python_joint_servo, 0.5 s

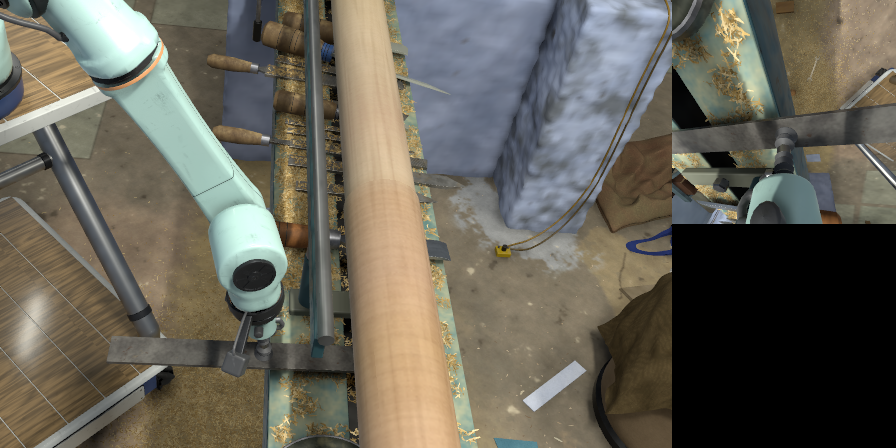R joints 12 56 28 110 -58 19 -77, 839 14 21, 12 12 -99, -70 -70 -17, 0. Camera 1231 -438 858, -41 59 -70, 73 67 13
arm.servo_j([0.204, 0.970, 0.484, 1.913, -1.004, 0.332, -1.340])
arm.gripper.move(0.000)

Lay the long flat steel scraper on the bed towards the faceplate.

arm.servo_j([0.140, 1.000, 0.416, 1.875, -1.039, 0.210, -1.279])
